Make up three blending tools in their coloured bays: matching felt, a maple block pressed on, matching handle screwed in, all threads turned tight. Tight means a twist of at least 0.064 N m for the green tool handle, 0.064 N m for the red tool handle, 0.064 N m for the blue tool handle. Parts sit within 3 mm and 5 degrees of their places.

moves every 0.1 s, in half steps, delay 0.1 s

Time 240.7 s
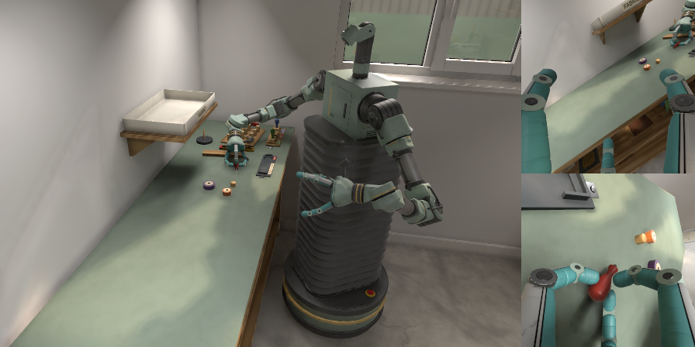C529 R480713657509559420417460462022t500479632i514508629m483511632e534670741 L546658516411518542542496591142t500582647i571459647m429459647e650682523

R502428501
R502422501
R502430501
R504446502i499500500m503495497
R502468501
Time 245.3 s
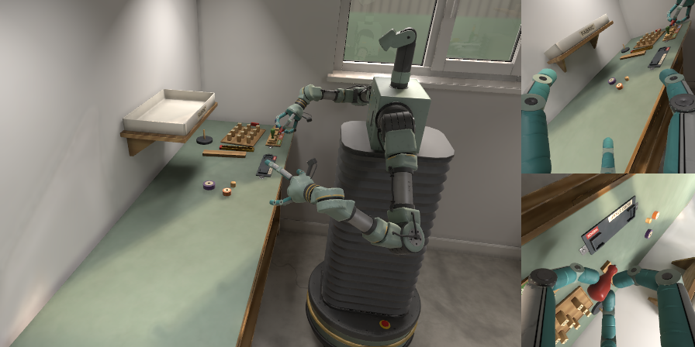C529 R535685704443567452438427472022t500479632i513507629m483511633e637651742 L525658529444518581581496558142t500582647i571459647m429459647e619682485

R496490542540490518500
R496492542541490517500e506496502
R496490542542490515500e504496502
R498492542540490512500
R498492542541490510500
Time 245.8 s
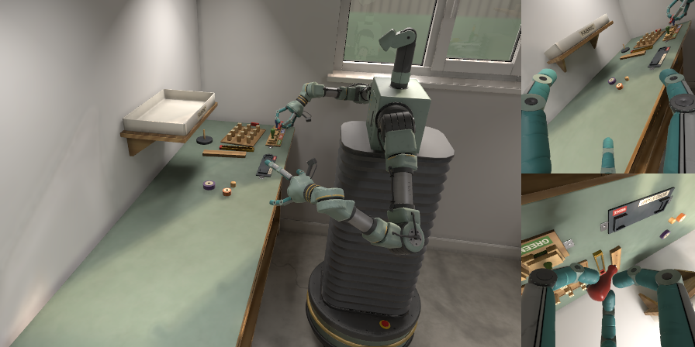C529 R533684714437571469451433445022t500479632i513507629m483511633e639649743 L525658529444518581581496558142t500582647i571459647m429459647e619682485

R497494544542488508500
R495494543543488507500
R495494545542486504500
R495494545542486502500
R495496545541486500500
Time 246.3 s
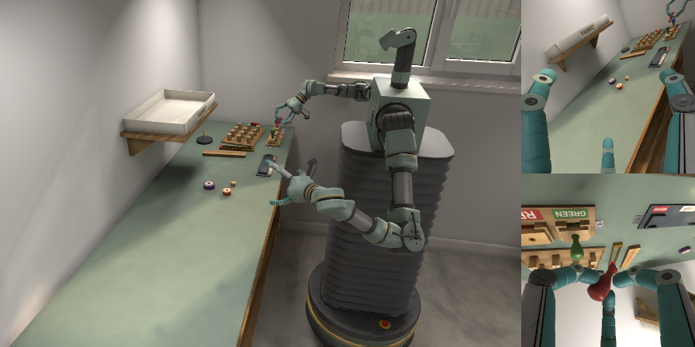C529 R532683725435575487461453421022t500479632i513507629m483511633e639646744 L525658529444518581581496558142t500582647i571459647m429459647e619682485

R496496546543486496500
R496496546542486493500
R495496545542484493500
R495498545541482491500
R494500547539482488500e472512495
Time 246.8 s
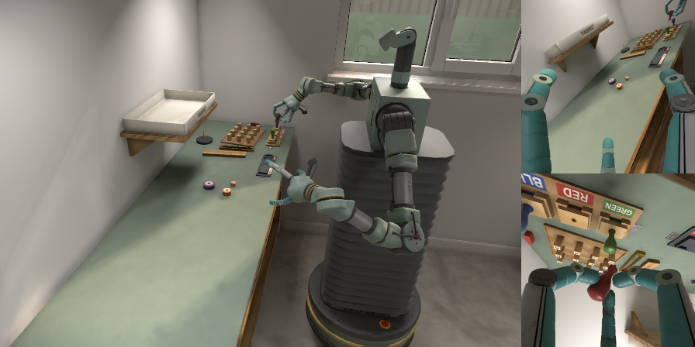C529 R530683737439579504471483406022t500479632i513507629m483511633e636645744 L525658529444518581581496558142t500582647i571459647m429459647e619682485

R494500547538482485500e470512494
R494502547537482483500e468512493
R494502547535480482500e468510493
R496510548532482481500
R495520543527482481500t500505497m502494498
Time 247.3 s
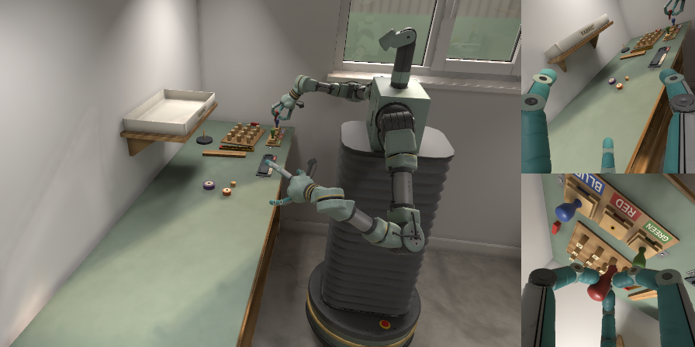C529 R529684748447583519486514402022t500479632i513508629m483511633e629647743 L525658529444518581581496558142t500582647i571459647m429459647e619682485

R497534533521486485500
R498548525515490489500
R499556513509494495500
R500556506505498498500
R502544501
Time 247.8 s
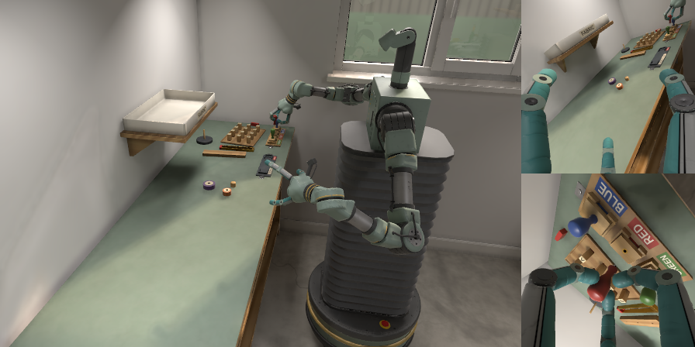C529 R528694755454585526497528404022t500479632i513508629m482511633e625651741 L525658529444518581581496558142t500582647i571459647m429459647e619682485

R503532499
L503498499
R503504499
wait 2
R503500499
R503504499500498500500
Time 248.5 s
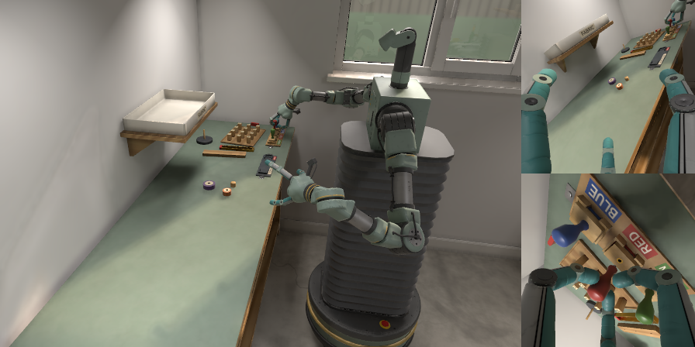C529 R528700755454585527497528404022t500479632i513508629m482511633e625654740 L525658529444518581581496558142t500582647i571459647m429459647e619682485

R505508498
R505512498
R505514498503500499500
R503514497
R503512497
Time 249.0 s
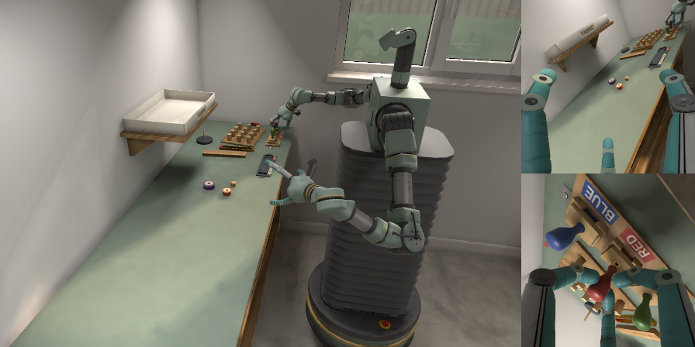C529 R529702755454585526498529404022t500479632i513508629m482511633e626655740 L525658529444518581581496558142t500582647i571459647m429459647e619682485

R503508499
hold
R503500499
hold
hold
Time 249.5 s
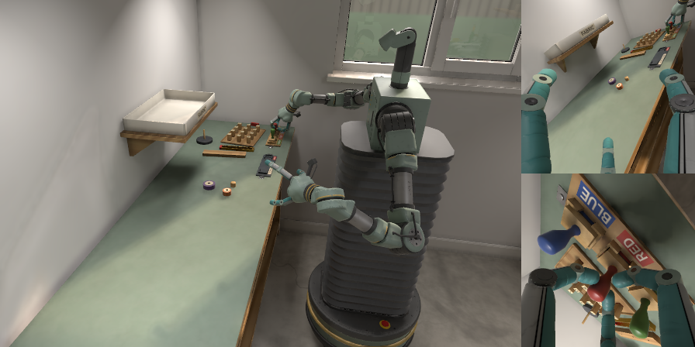C529 R529704755454585527498529404022t500479632i513508629m482510633e626655739 L525658529444518581581496558142t500582647i571459647m429459647e619682485

Rt500502499m502497499
Rt500501500m501500500
Rt500498500i501501500m499501500
R502498501t500497500i503502500m497501500
R500496500500496496500t500496500i504502500m496502500
R500494500501490492500t500493500i509505501m493504500
R500492500503482486500t500494500i509505502
R500492500506474481500i508505503
R497492501505468476500i505503502
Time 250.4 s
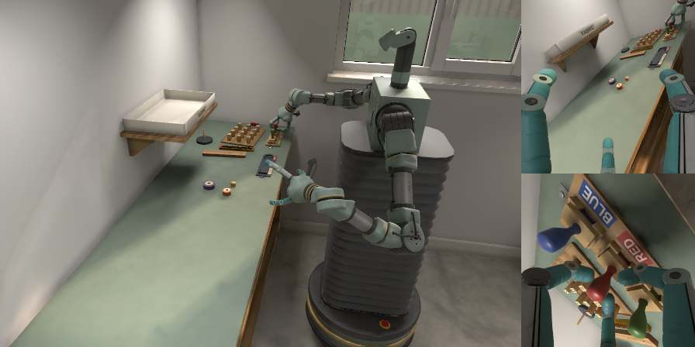C529 R529704755457587525505530405038t500471632i521512630m476514633e624655739 L525658529444518581581496558142t500582647i571459647m429459647e619682485

R497492501503466476500
R497492501503466476500
R499492502503466476500
R498492499501466477500
R500492500501466477500
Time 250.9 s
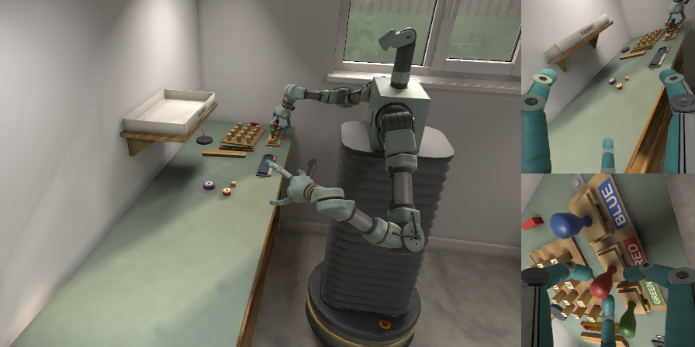C529 R528703755469593518535529411044t500470632i526515632m474515633e617653739 L525658529444518581581496558142t500582647i571459647m429459647e619682485

R498492499500464478500
R498492499500464478500
R497492501498464480500
R499492502498464480500
R499494502495464481500
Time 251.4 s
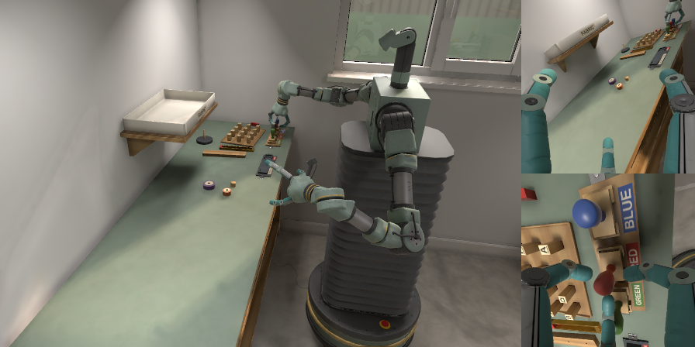C529 R528702755482598511563520425044t500470632i526515632m474515633e608651736 L525658529444518581581496558142t500582647i571459647m429459647e619682485

R500494500495464481500
R498494499495464481500
R498492499494464483500
R498492499495470485500
R500494500496478490500
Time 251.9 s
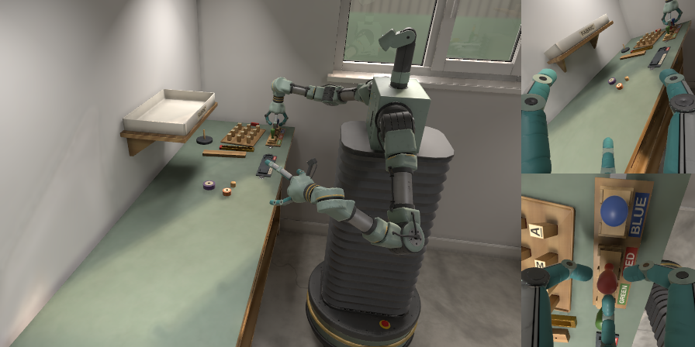C529 R527701755495600503584505446044t500470632i526515632m474515633e597648733 L525658529444518581581496558142t500582647i571459647m429459647e619682485

R502496501498488495500
R502498501499494497500
hold
hold
hold
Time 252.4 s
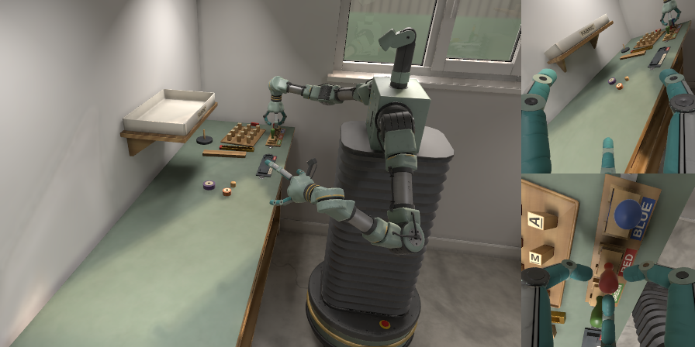C529 R527701756500600500589500455044t500470632i526515632m474515633e593647731 L525658529444518581581496558142t500582647i571459647m429459647e619682485

R503496499500502500500t500506501i493496501m508495500
R504496500t500510501i490494501m511493500
Rt500511500i490494500m511493499
R504496500t500511499i495497499m505497499
Ri495497500m505497500
Rt500496499i497498498m503498498
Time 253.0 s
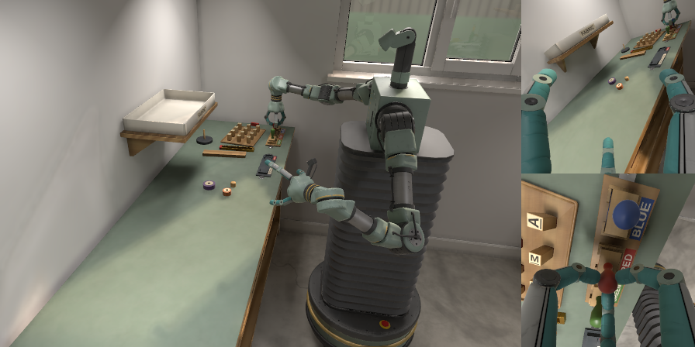C529 R527701756501600500589499454021t500481633i517510633m484509633e593647731 L525658529444518581581496558142t500582647i571459647m429459647e619682485

Rt500497498i494496496m506496496
Rt500501496i491495493m509495493
Rt500504497i492497495m508497495
Ri493498496m507497496
R503496499499506502500
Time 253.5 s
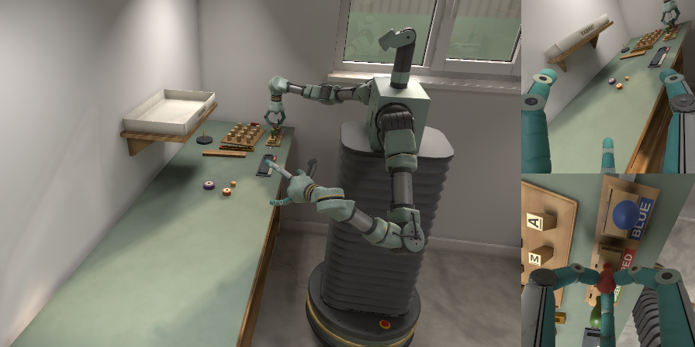C529 R528701756501600500589499454020t500479631i515508632m486507632e593647731 L525658529444518581581496558142t500582647i571459647m429459647e619682485

R503498499499524502500
R503498499500550500500
R503500499500582500500i494497496
R501500498500606500500
R503500499500620500500m506497496
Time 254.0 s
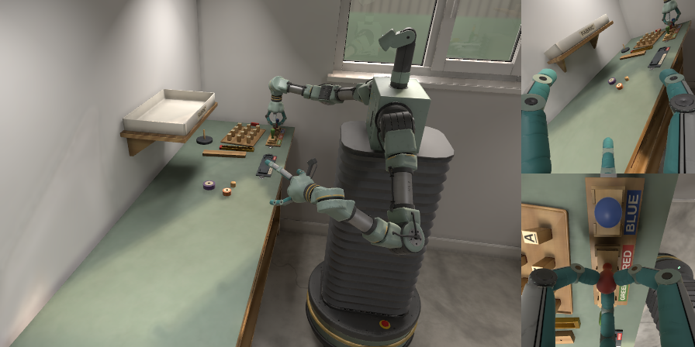C529 R528701756500600500573500432020t500479631i515508632m486508632e593646731 L525658529444518581581496558142t500582647i571459647m429459647e619682485

R502502501498624499500
R502502501498626499500m506496496
R502500501498626499500
R502500501499626497500
R504500502498626499500
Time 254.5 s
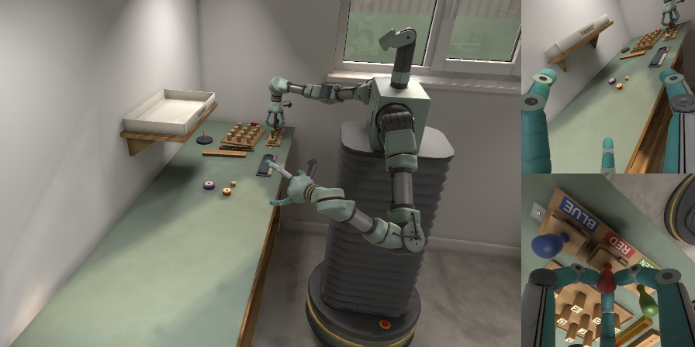C529 R527702755500600500486500401019t500480631i515508631m486507631e594646732 L525658529444517581581496558142t500582647i571459647m429459647e619682485

R504500500498626499500
R504500500498626499500
R504500500499626497500
R504500502498626499500
R504500502498626499500
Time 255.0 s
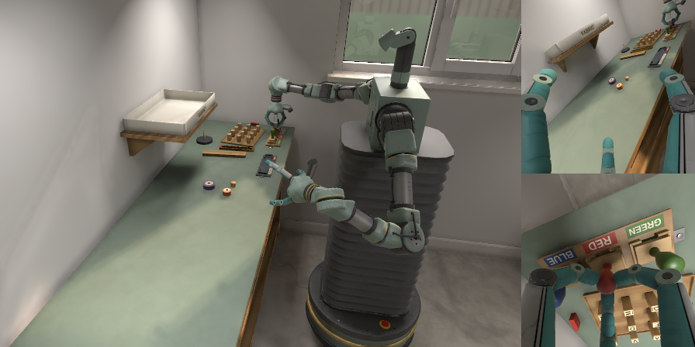C529 R527702755500600500409500458019t500480631i515508631m486507631e594644732 L525658529444518581581496558142t500582647i571459647m429459647e619682485

R504500500498626499500
R504500500498626499500
R503500499498626499500
R503500499498626499500
R503500497498626499500
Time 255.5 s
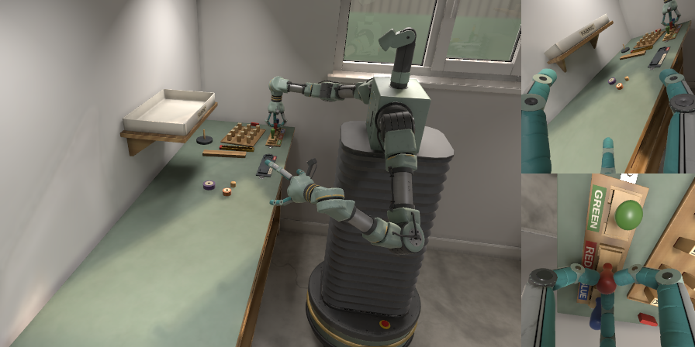C529 R528702756500600500415500553020t500480631i515508631m486508631e594643733 L525658529444518581581496558142t500582647i571459647m429459647e619682485

R502498496498626499500
R502498496498626499500
R502498496498626499500
R502498496500626500500
R501498498500626500500
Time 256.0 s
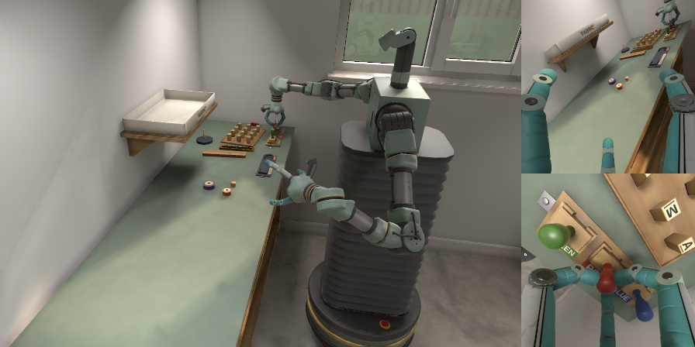C529 R528702756500600500499500600020t500480631i515508631m486508631e594642734 L525658529444518581581496558142t500582647i571459647m429459647e619682485

R501498498500618500500t500502499i495497498m504496497
R501498498498580499500t500501499i498499499m502499499
R501498498500532500500t500499500i501500500m499500500
R501498498500466500500t500498500i502501500m498501500
R503498499502416501500t500497500i503502500m497502500
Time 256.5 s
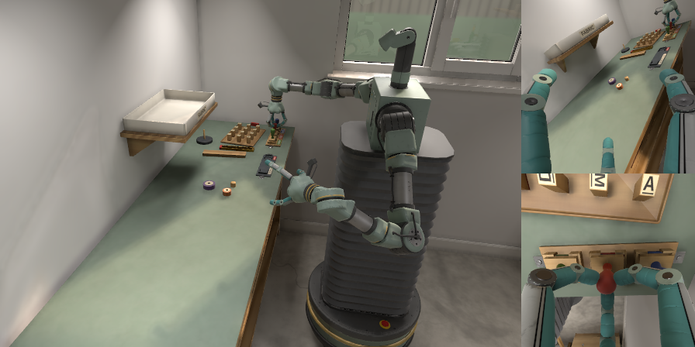C529 R528702756500600500566500575021t500479631i516508631m485508631e594641734 L525658529444518581581496558142t500582647i571459647m429459647e619682485

R503498499499386502500t500496500i504502500m497502500
R503498499501378503500t500497501i505503501m495504501
R503496499502376501500i504503501m495503501
R503496499502376501500m496503501
R503496499502376501500
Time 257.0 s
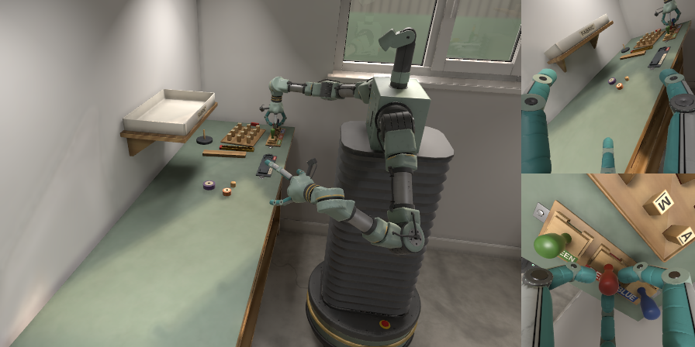C529 R527702756500600500492500600033t500474632i521511632m479511632e595642734 L525658529444518581581496558142t500582647i571459647m429459647e619682485

R503496499500376500500
R503496499502376501500
R503496499502376501500i500501500
R503498499502376501500
R503496499502374501500
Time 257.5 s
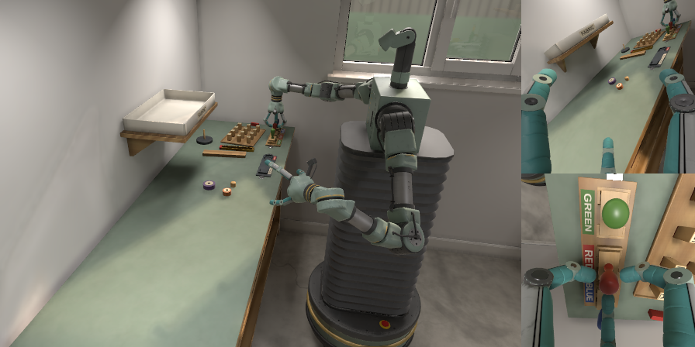C529 R528702756500600500413500549035t500474632i522512632m477513633e594643733 L525658529444518581581496558142t500582647i571459647m429459647e619682485

R503496499502374501500
R503496499502376501500
R503498499500376500500
R503498499500376500500
R503496499502376501500
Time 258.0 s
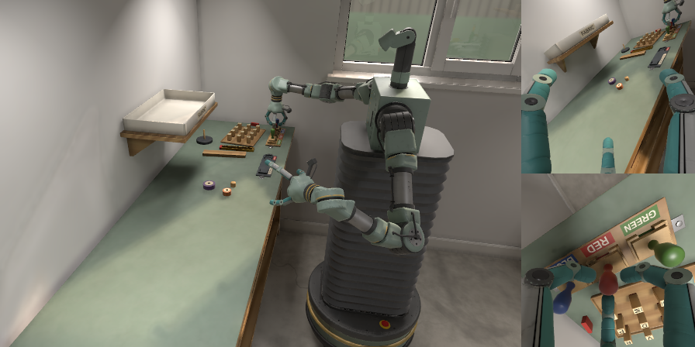C529 R528702756500600500411500455035t500474632i522513632m477513633e594645732 L525658529444518581581496558142t500582647i571459647m429459647e619682485

R501496498502376501500
R501496498502376501500
R503496499502376501500
R503496499501376503500
R503496499501376503500
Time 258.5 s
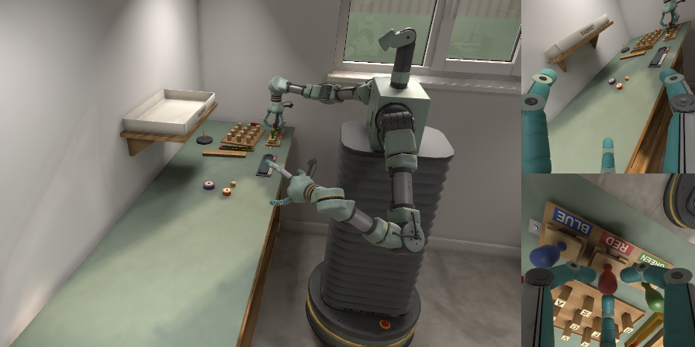C529 R527701756501600500488500401035t500474632i522513632m477513633e593646731 L525658529444518581581496558142t500582647i571459647m429459647e619682485

R503498499500376500500
R503496499502374501500
R503496499502374501500
R503496499502376501500
R503496499502376501500
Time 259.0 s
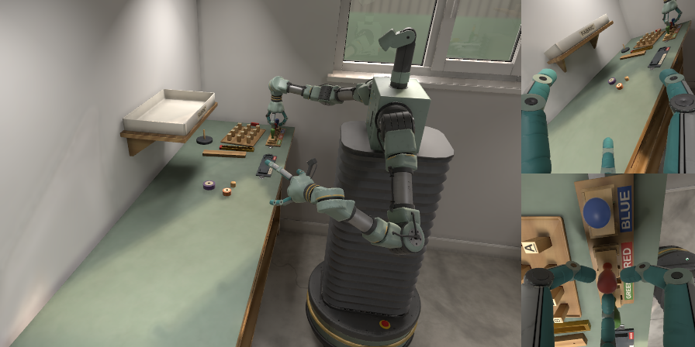C529 R528701756500600500576500435035t500474632i522513632m477513633e593647731 L525658529444518581581496558142t500582647i571459647m429459647e619682485

R503496499502382501500t500504500i497498500m504498500
R503496499500418500500t500512500i490494500m510494500
R503498499500460500500t500501500i498498499m502499499
Rt500500501i498499500m502499500
Rt500498499i499499499m502499499
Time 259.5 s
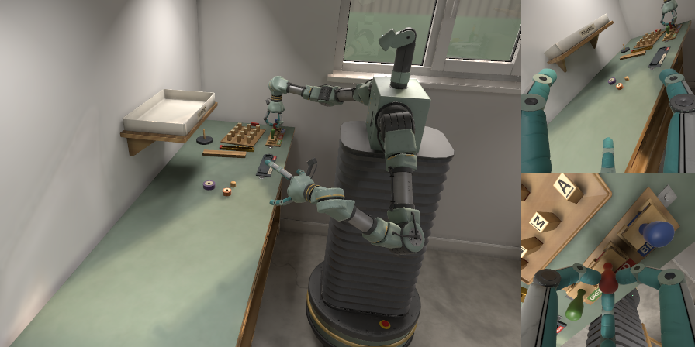C529 R528701756500600500600500504022t500481632i517510633m483510633e593648730 L525658529444518581581496558142t500582647i571459647m429459647e619682485

R503496499t500503498i495497498m506497498
Rt500505497i492495496m508495496
Rt500500501i500500501m500500501
Rt500502500i498499499m502499499
R503496499500502500500t500504498i495498497m505497497
